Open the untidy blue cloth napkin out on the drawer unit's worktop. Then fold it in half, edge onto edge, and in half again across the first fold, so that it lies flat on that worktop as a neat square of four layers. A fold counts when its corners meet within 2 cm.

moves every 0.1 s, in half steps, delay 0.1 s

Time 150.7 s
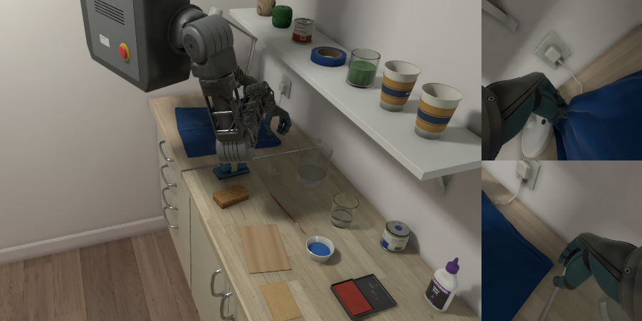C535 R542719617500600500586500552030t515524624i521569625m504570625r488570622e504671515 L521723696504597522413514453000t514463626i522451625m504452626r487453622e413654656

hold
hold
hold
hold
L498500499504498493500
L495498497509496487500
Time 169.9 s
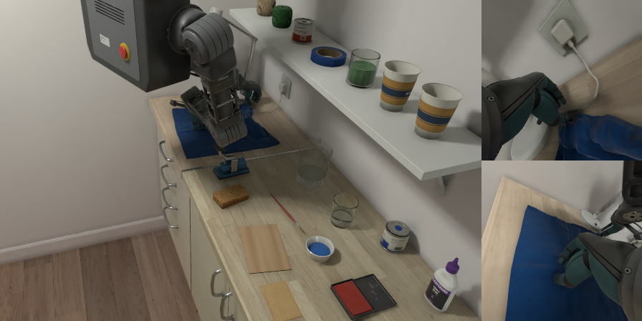C535 R464735643500600501524499597023t515529624i521568626m503566626r488566621e497670537 L526733709512596526423525441021t515471624i521435625m504435625r488434622e427653649

R488514470t500497501i500497500 Lt503506501
R487514469m501500500
R488514470t500496500
R490516470i500498499
R493516474t500496500i500499499m500499499
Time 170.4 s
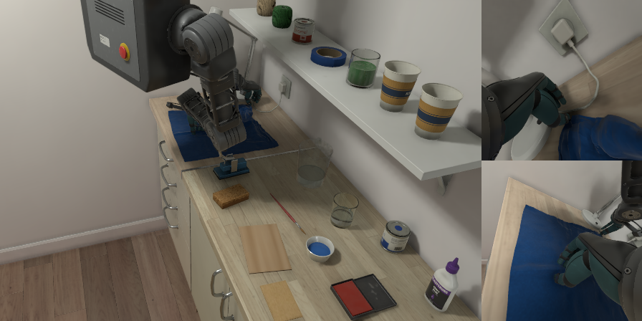C535 R461735638500600501524499597022t515529624i521566626m504566626r488566621e496671533 L526733710512596526423525442021t515471624i521435625m504435625r488434622e427653649

Lt502506501
Rt500496501 Lt502507502
Rt500495501
Rt500494501
R497514487
R494514486 L487516494
R491514482t501494502i499500501 L484514492
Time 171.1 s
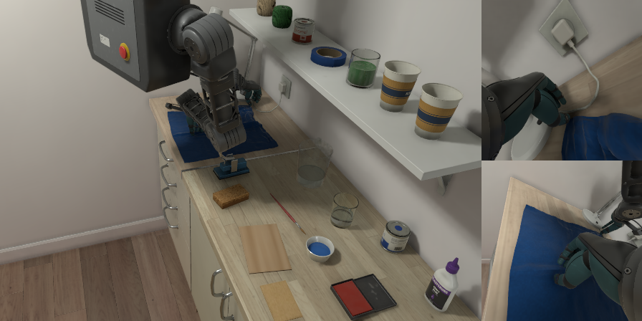C535 R460735637499600501524500597021t515529624i521565625m504565625r488566621e496671532 L526733710512596526423525442022t515472625i521435625m504435625r488434622e427653649

R486514479t501499500r500495500 L478514491
R484514479t501506499i500497499m500499500 L476514490t501509501
R484514479t501509498i500495499m500497500r500495500 L476514490t500510501
R485514481t500506499i501496499m500498500 L477512493
R489512486t501501500i500499500 Lt499512501
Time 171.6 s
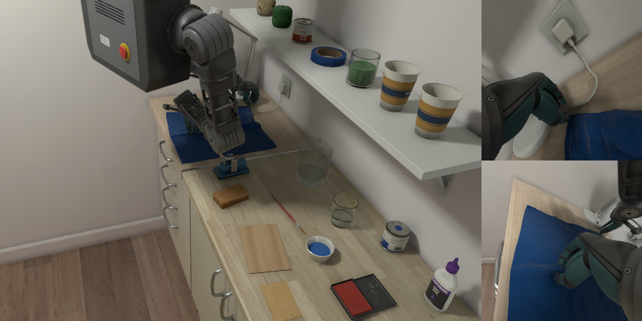C535 R458735635500600501524499597016t515533623i521563625m504564625r488561621e495672530 L523734709512596526423526442019t517469624i521435625m504435625r488434622e422655649

Rr500498500
Rt500497501 Lt498511501
Ri500501501 Lt498511502
Rt500496501
R498502490 Lt498510502
R500490491e511498501 Lt498510502
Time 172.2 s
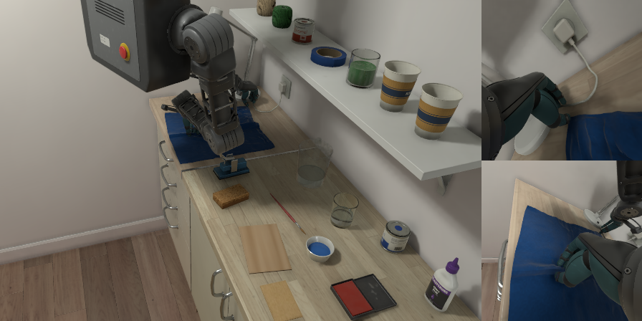C535 R457735634500600501524500597014t515533623i520562625m504563625r488559621e494672530 L522733708512596526423526442023t516472624i521435625m504435625r488434622e421656650

R503472495 Lt497509502
R511454501t500497501i500503500m500503501r500508500
R523452498500504500500
R545460496501510498500r500506500
R572468494501518498500 Lt498510501
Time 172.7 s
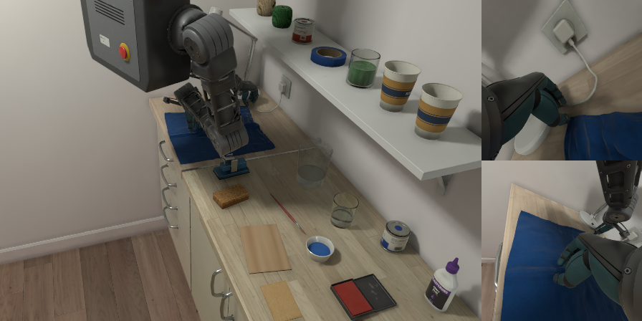C535 R461726633500600500526500596022t515529625i521565625m504566626r488566621e498671529 L522733708512596526423526442022t515472625i521435625m504435625r488434622e421656650

R594474491503522499500
R607478491503524499500
R613480489503526499500e543492477
R612478491504526497500
R613480489504526497500 L489514499
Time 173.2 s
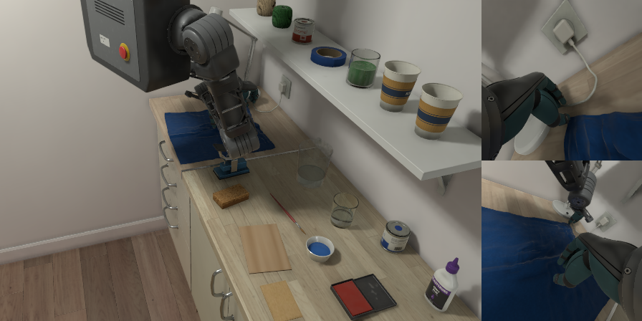C535 R487720631501600502546498589022t515528625i521566625m504566626r488566621e506670522 L522733708512596526423526442022t515472625i521435625m504435625r488434622e421656650

R609486488503526499500
R610492486503526499500
R601500486501526498500
R589506487497530501500t500499500i500501500m500501500r500501500e517492497
R581512487496534503500e511494505
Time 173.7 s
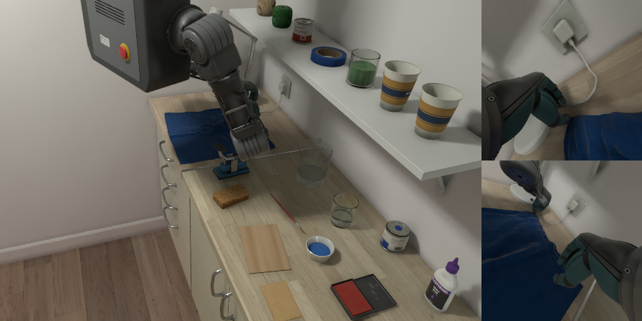C535 R515718628503600503565496576022t515528625i521566625m504566626r488566622e514668517 L522733708512596526423526441022t515472624i521435625m504435625r488434622e421656650

R581516487496534503500t500498500m500501500r500502500
R577522485498534504500r500501500 Lt498510501
R571524484498532504500
R554520487497526501500
R534514490497518501500
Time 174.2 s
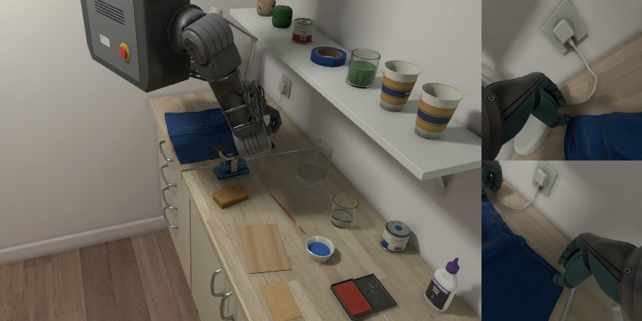C535 R535722624500600500584500554025t515527625i521567625m504567626r488568622e515667519 L522733708512596526423526441022t515472624i521435625m504435625r488434622e421656650

R515508496
hold
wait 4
R497502496
hold
hold
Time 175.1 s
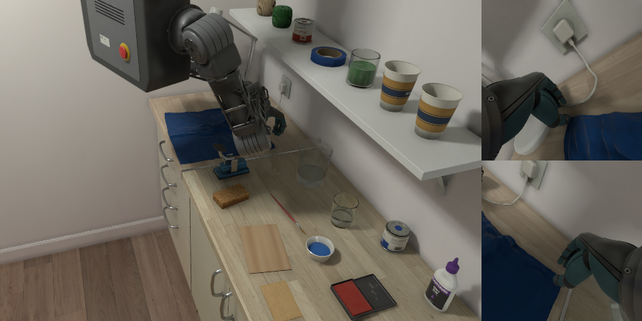C535 R539724624500600499587501549025t515526625i521567625m504567626r488568622e515667520 L522733708512596526423526441022t515472624i521435625m504435625r488434622e421656650

R496500498
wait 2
R501504494500504500500 L489506499
R505504489500508500500 L489498499t499509501
R512506481500514500500 L491488496t499508501
R517506475500518500500 L496480494498500504500t500505501i500498500m500498500r500499500
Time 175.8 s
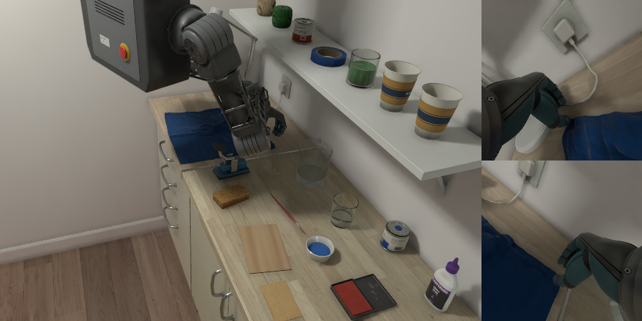C535 R539724623500600500589501546025t515526625i521567625m504567626r488568622e515667520 L521733708512596526423525441027t514477625i521435625m504435625r488434622e420656650

R521506472500522500500 L501476489495502511500t501498500
R522506475500522500500 L503480486488504519500t501494499i500498500m500498500r500498500e506476528
R517506479500518500500 L503486486487504521500
R510506485500512500500 L501492489490504515500t501496499
R504502491 L500496491494502508500
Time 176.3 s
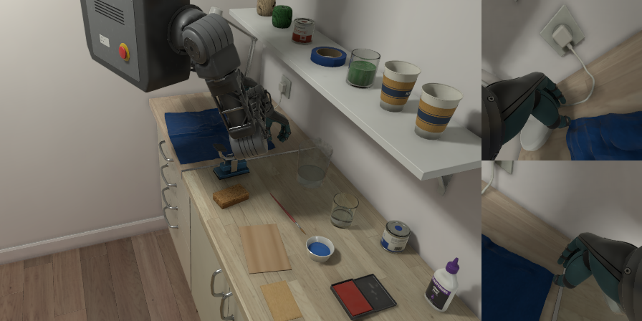C535 R544725616499600500595501530025t515526625i521567625m504567626r488568622e513668518 L521728705501598520420513442029t514476625i521433625m504433625r488432622e419652655

hold
L500500500499500502500t500499500
R502500501
hold
hold
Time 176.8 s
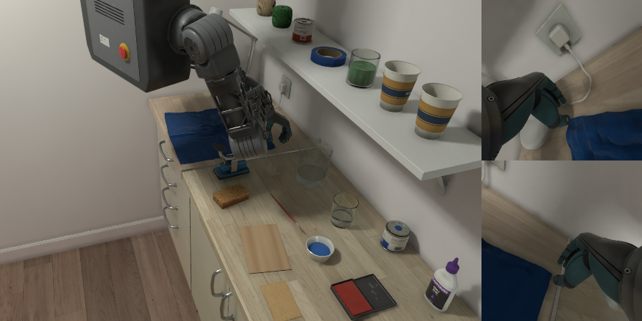C535 R544726615499600500596501528025t515526625i521567625m504567626r488568622e513668517 L520728704497598517419508442026t515474624i521433625m504433625r488432622e420651655

R500500500500502500500
R497504501 L498502499
R495510506500498500500e504498504 L494506499497504501500
R491518509500496500500 L489512499496508500500
R491522513500496500500 L488516501493510501500
R489526513500496500500 L489520499493508501500
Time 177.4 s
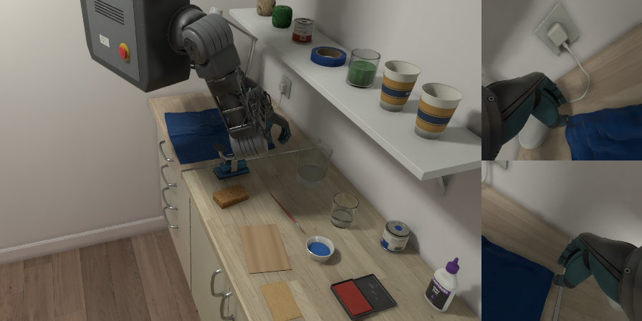C535 R544728616500600500596500529025t515526625i521567625m504567626r488568622e513668518 L519729704498599516417507444026t515474624i521433625m504433625r488432622e419651656

R491526509 L494520499
R496526504500498500500 L496520498
R497526501 L499520497
R500524500 L498518499
R500522500 L500516500
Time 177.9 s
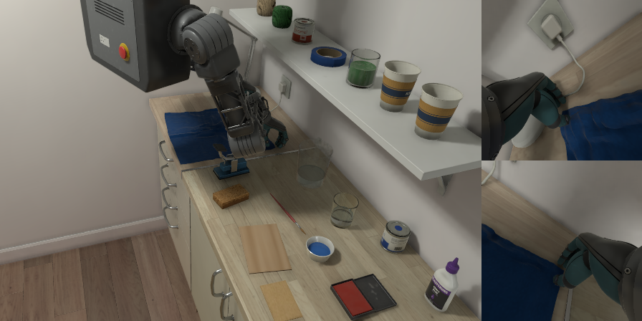C535 R542734618500600500595501531025t515526625i521567625m504567626r488568622e511669521 L518734703498599513415505447026t515474624i521433625m504433625r488432622e420651655

R500516500 L496518498
Rt501507500i500495500m500494500r500495500 L494520499t501494500i500505500m500504500r500505500
Rt502507500 Lt502494500
Rr500495500 Li500505500m500504500r500505500
Rt503509499i500495500m500494500r500495500 Lt502492500i500506500m500505500r500506500
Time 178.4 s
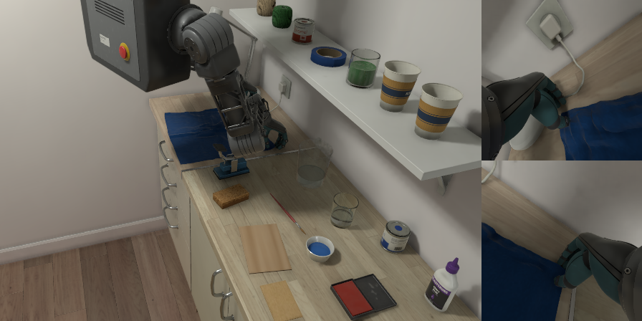C535 R542736619499600500595501531022t512526625i521563625m504563626r488564622e511668522 L519734703498599512415505447026t513477625i521436626m504435625r488435622e422651655

Ri500495500m500494500r500495500 L492520498i500505500r500505500
Rt503509499i500495500m500494500r500495500 Li500506500m500505500r500506500
Ri500495500m500494500r500495500 Lt502490499i500506500m500505500r500506500
Rt502508500i500495500m500494500r500495500 Lt502489499i500506500m500505500r500506500
Rt502508500i500494500m500494500r500495500 Li500506499m500505500r500506500
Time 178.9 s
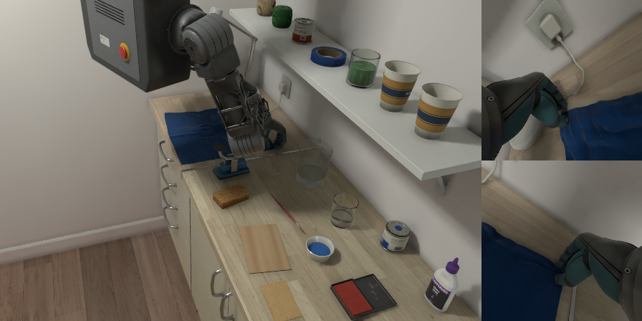C535 R542736619499600500595501531011t513529625i521557626m504554626r488557622e511669522 L519734703497599512415504447018t513476625i521444626m504442625r488443622e422651655

Rt502509500i500494500m500494500r500495500 Lt502489499i500506499m500505500r500506500
Rt502510499i500494499r500495500 Lt502490499i500505499m500505500r500506500
Rt503512498i500494498r500495500 Lt502491499i500504499m500505500
Rt503513498r500496500 Lt502491499m500505500
Lt502492500
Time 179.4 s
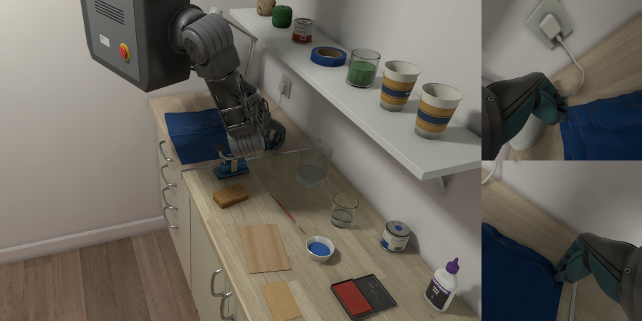C535 R542735620499600500595501531000t513533626i521548625m504547626r487549622e511669522 L519734704498599512415504447001t513467625i521452625m504450625r487452622e422651655

Rt503511497m500498498 Lt502493500
Rt503515495i500496498m500496497 Lt502493500
Rt503516495i500495498 Lt502491499
Lt502490499
Rt502514496m501497499 Lt503492498i500499500m500502499
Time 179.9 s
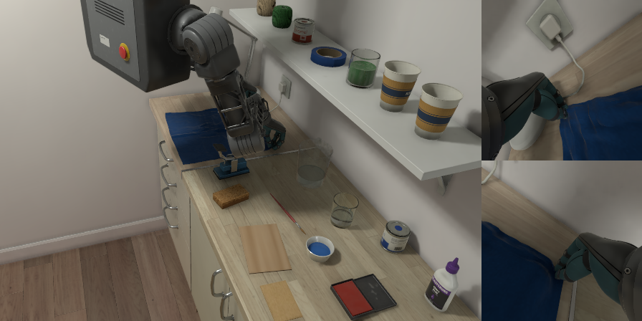C535 R542736619499600500595501531000t514537625i521548624m503547625r487547622e511669522 L519734703498599513415505447000t513463626i521452625m504452626r488453622e421651655

Lt503489496i500503499m500503498
Lt503487495i499505498m500504498
hold
hold
hold
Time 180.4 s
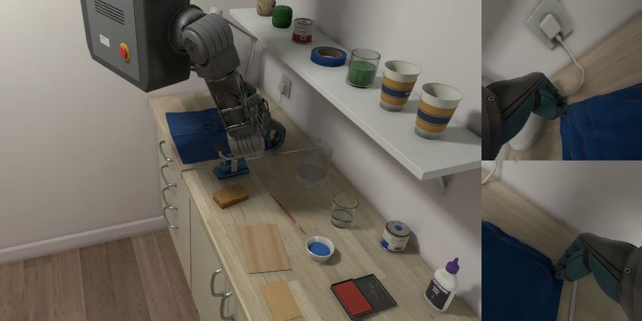C535 R542736619499600500595501531000t514537625i522547624m504547626r487547622e511669521 L518735703498599513415505447000t513458624i521452625m503453626r488453622e421651655

R502508492 L492510498503500499500
R503500490 L490504497504500496500
R504490491 L487494498508502493500
R504480493 L489484499509502491500
R504474496 L493474501510502489500
R506474496 L496474500510502489500m501504498
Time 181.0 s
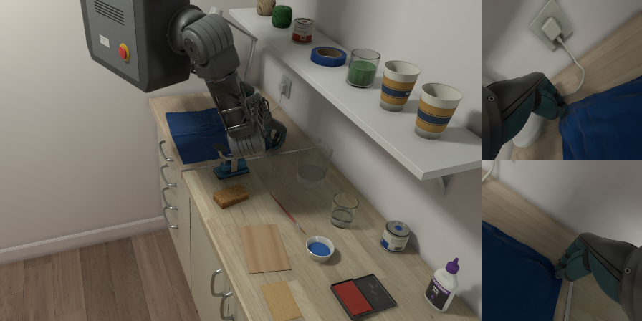C535 R542734618499600500595501531000t514538625i522548625m504547626r487547622e511669520 L517733703502598517415511448000t513457624i521451625m503452626r488453622e416653655

R504478497 L495480497509502491500
R503482499 L496484500505500494500
R503490499 L499490502504500497500t502497500i500501500m500498499r500496500
L500496500
hold
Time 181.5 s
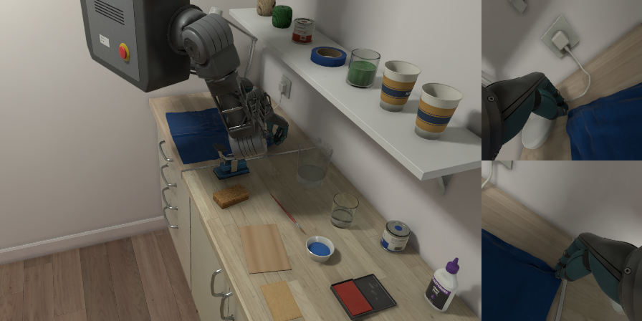C535 R543728617499600500595501531000t514538625i522548625m504547626r487547622e512668519 L516728704509597524416520450000t513458624i521450625m504452626r488452622e410655655

Lt502498499i500501499
hold
hold
R502500501
Lt502497499
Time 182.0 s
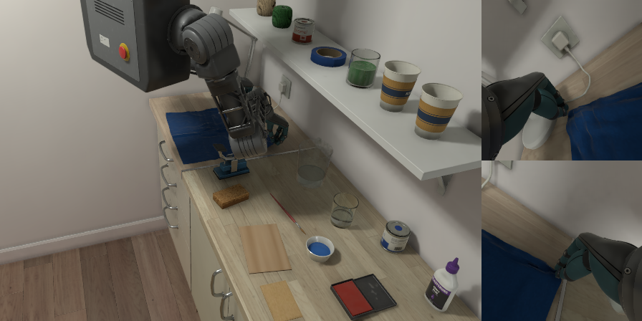C535 R544728617500600500595501531000t514538625i522548625m504547626r487547622e512668519 L516728703509597524416520450000t513459625i521451625m504450625r488449622e410655655

hold
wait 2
R502500501 Li501498500
Lt502497499
Lt501498499
hold
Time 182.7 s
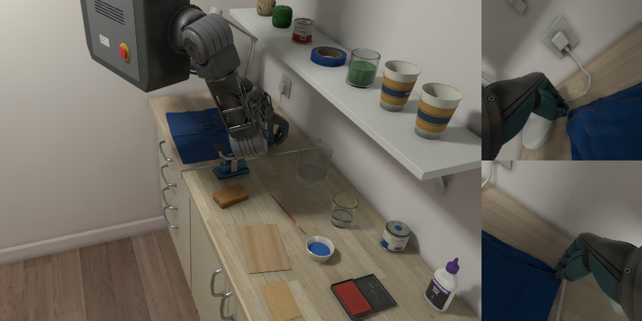C535 R544728617500600500595501531000t514538625i522548625m504547626r487547622e513668519 L516728703509597524416520450000t513459624i522452625m504450625r488449622e410655655

Lt501497499
hold
hold
hold
hold
hold
hold
hold
hold
hold
hold
hold
Lt501497499
hold
hold
hold
hold
hold
hold
Li501497501
hold
hold
Lt501497499i500498500
hold
hold
hold
hold
hold
hold
hold
hold
hold
hold
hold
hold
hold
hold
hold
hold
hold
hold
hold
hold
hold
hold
Li501497500
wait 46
L500502500497498501500
L500504500494494504500t501500499i501495501m500499500r500498500
L500504500491492504500t501506500i501490501m500494500r500494500
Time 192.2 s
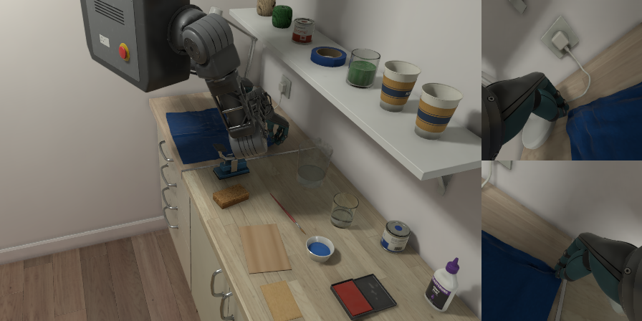C535 R544728617500600500595501531000t514538625i522548625m504547626r487547622e513668519 L516728703509597523416520450000t513459624i522451625m504450625r488449622e410655655

R500500500 L501504498490492506500t500507500i502490501m500494500e514490507
L498506499489490508500t500510501i500488500m500490500r500492500
L500504500489490508500t500506500m500494500r500494500
L501506498490492506500t501506500i499493500m500493500r500493500
L498506499490492506500t501505500i499495500m500494500r500494500
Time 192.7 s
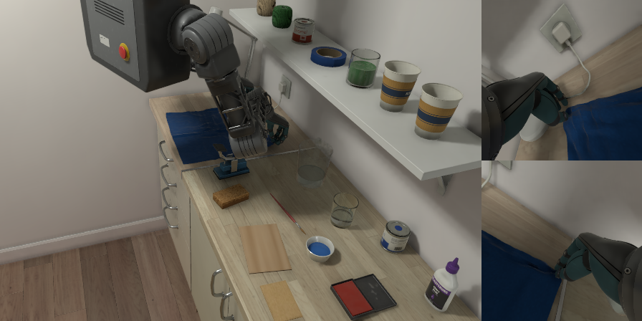C535 R544728617500600500595501531000t514538625i522548625m504547626r488547622e513668519 L516729703501599515419510442014t513468624i523438626m504440625r488440622e414653656

L498504499490490506500t501505500i499496499m500494500r500494500
L500504500490490506500t501505500i499495499m500494500r500494500
L501508498490492506500i499497500
L498510499491494504500
L498516499
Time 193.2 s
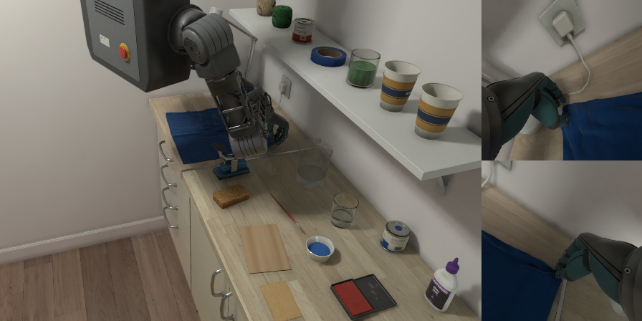C535 R544728617500600500595501531000t514538625i522548625m504547626r487547622e513668519 L515731702495600506424500435029t515475624i521431625m503431625r487431622e418652655

L498522499t500500501
L499524497
L498520499
L498516499
L496514496t500494499i500503500m501505500r500506500
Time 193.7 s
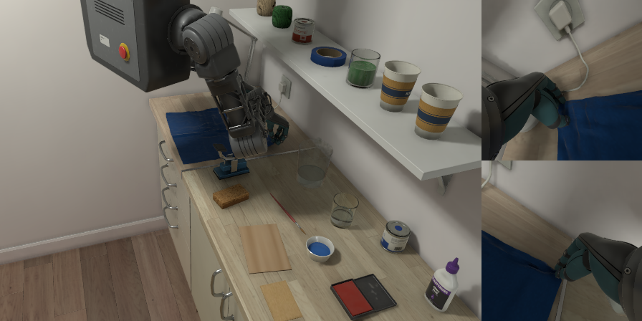C535 R544728618500600500595500531000t514538625i522548625m504547626r488547622e513668519 L515735703495600504425499434029t515476625i521434625m503431625r487430622e421652654

hold
L494514495i500503500m500505500r500506500
Lt500496500i500503500m500505500r500506500
Lm500505500r500506500
Lt500498500i500503500m500505500r500506500
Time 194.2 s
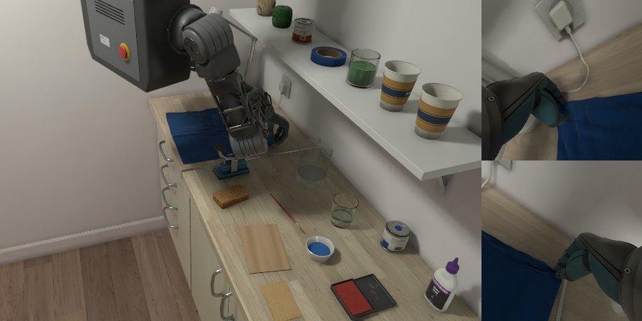C535 R544728618500600500595500531000t514538625i522548625m504547626r488547622e513668519 L516735703496600504425500434019t515470624i521436625m504437625r487438622e421652654

Lt500497500i500498500m500505500r500506499
Lt500496500m500505500r500506500
Lm500505500r500506500
Lt500496500i501498501m500505500r500505500
Lt500496500i501498501m500505500r500506500
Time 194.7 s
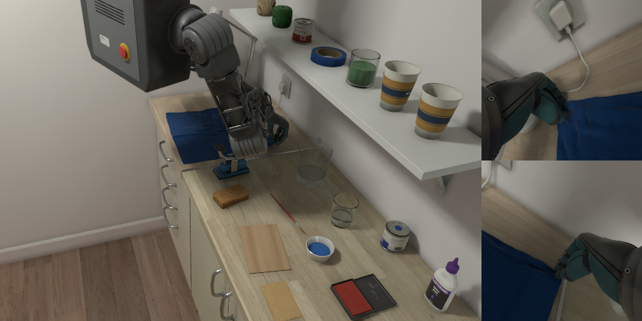C535 R544728618500600500595501531000t514538625i522548625m504547626r487547622e513668519 L516735703495600504425499434011t515466624i520435625m504445625r487447622e421652654

Lt500495500m500505500
Lt500495500m500505500
Lt500495500m500505500
Lt500494500
Lt500492499
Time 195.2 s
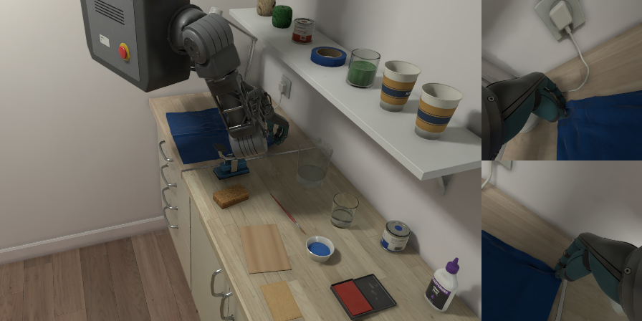C535 R544728618500600500595501531000t514538625i522548625m504547626r487547622e513668519 L516735703495600504425499434005t515463625i521434625m504452626r487453622e421652654

Lt501491499
Li500501500m500501499r500496500
Lt501491497i500503499m500503498
Lt502487495i500506499m500504498r500497500
Lt502487495i500506499
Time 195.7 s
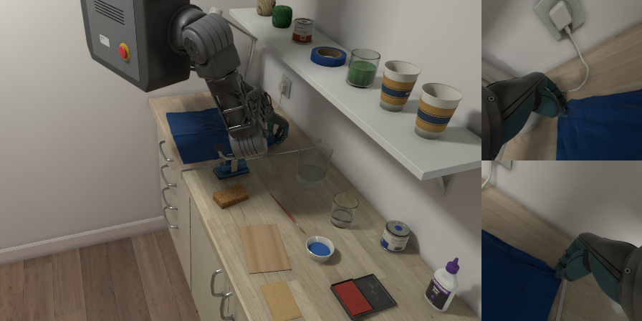C535 R544728618500600500595501531000t514538625i522548625m504547626r487547622e513668519 L516735702495600504425499434001t514459626i521434625m504452626r487450622e421652654

Lm501504498
hold
hold
hold
L492508494503502499500
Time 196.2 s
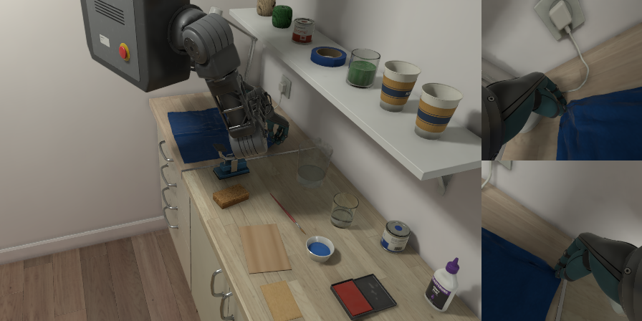C535 R544728618500600500595501531000t514538625i522548625m504547626r487547622e513668519 L516735703495600504425499434000t517453623i521439624m504454625r487450622e421652654

L489500495508504497500
L489492495513508493500
L493480496516510490500
L494474499517512488500
L494474499517512488500
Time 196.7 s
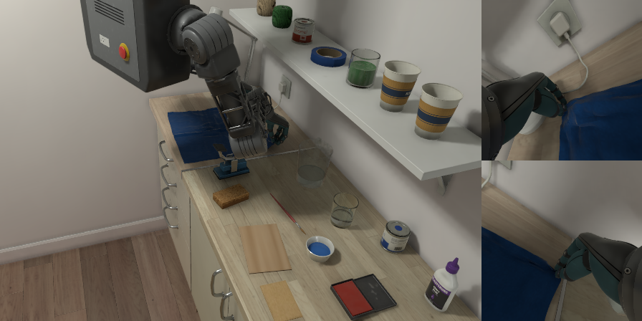C535 R544728617499600500595501531000t514538625i522548625m504548626r487547622e513668519 L514732702501599514421510439000t517451622i521438625m504455624r487450622e414654654

L492480498513510491500
L495484497511506492500
hold
hold
hold
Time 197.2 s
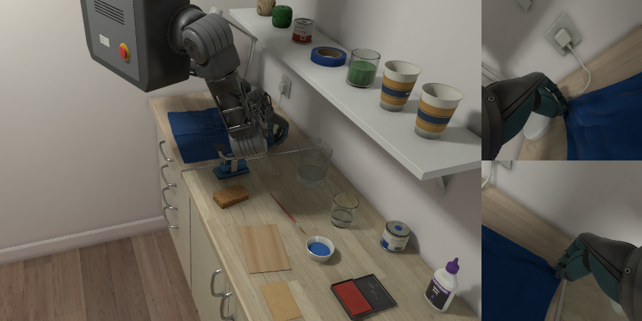C535 R544728617499600500595501531000t514538625i522548625m504548626r487547622e513668519 L513728702509597523419520445000t517451622i521438625m504455624r487450622e406656655

R492492498501500498500t502513496 L495492497503500499500
R481482493502498496500e502500487 L487484494508500497500
R466470487501496494500m500496498e502502479 L474474489513500496500
R459462484501496494500t502513496 L464464487516498495500e443506498
R453458483503496495500 L459458484519498494500
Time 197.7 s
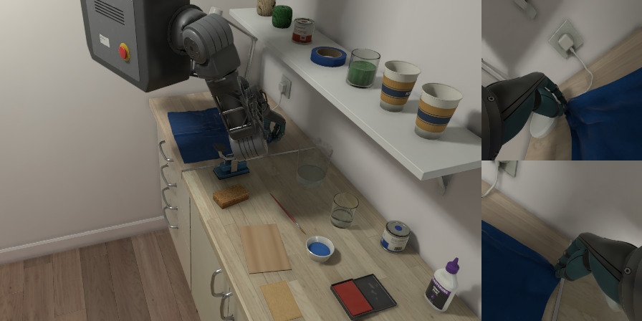C535 R540723616503600501594497533000t514540625i522548625m504548626r488547622e513668516 L510724701511595529419526447000t517451622i521438625m504455624r487450622e402657654

R450458484503496495500 L456458485521498495500
R447462480501496494500 L454464479519498494500
R444464478501496494500 L451466482516498495500
R434468476500494496500 L443468480508498497500
R428470475 L435468478
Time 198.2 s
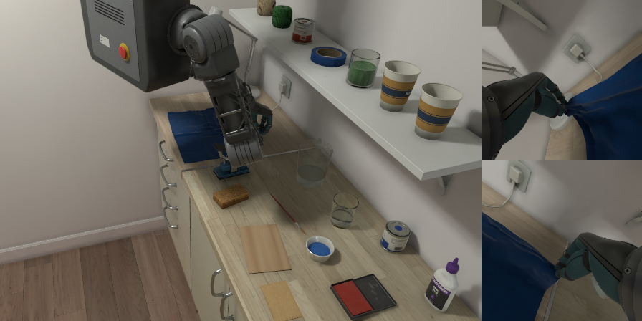C535 R526713611508600503593492536000t514540625i522548625m503548626r488547622e509669510 L498713697515588544422538451000t517451622i521438625m504456624r487450622e385658651

R420474473500494500500e479504478 L428472477497498501500e427470508
R418478472e479504480 L424478477496498500500e427464508
R419484470500494500500e476504481 L425482476
R416486471e471506483 L423488475496500500500
R414492470497494501500 L422492477492502503500
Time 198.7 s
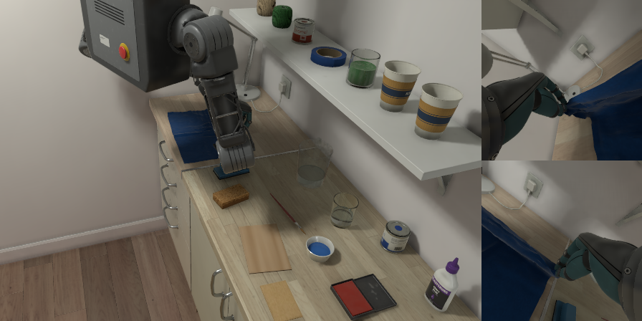C535 R505707604508600504591491540000t514540625i522548625m503548626r487547622e503671504 L479707690515589542423537449000t517451622i521438625m504456624r487450622e366651652

R416498471 L423498479489502504500
R418508472499496502500 L425508480484504505500
R419518470499496502500 L425518480481506506500
R420528471498496504500e471502487 L428528484479508507500
R425536476498496504500 L432538484479508507500
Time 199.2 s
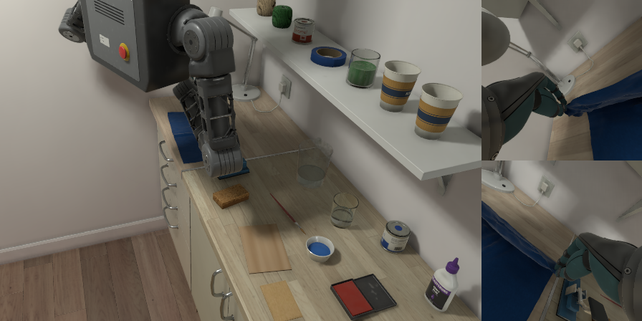C535 R483708596507600503590493544000t514540625i522548625m503548626r487547622e494672500 L459709685513594530419528448000t517450622i521438625m504456624r487450622e350636655

R435542478 L444542487481508506500
R445546481498498504500 L453544487485508504500
R453550483 L462546487487508503500
R462550487 L467546490487506503500
R471542490 L474536494490506502500
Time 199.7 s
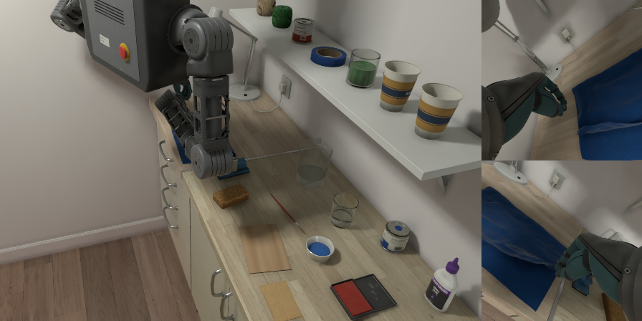C535 R468719591504600502589495545000t514540625i522548625m503548626r488547622e487672497 L446720681510598515415517451000t517449622i521438625m504456624r487450622e344627657

R482530495 L484524496495504502500m500497499
R490516497 L492514498
Lm500497500
Lt498504501i499499500m500497501
hold
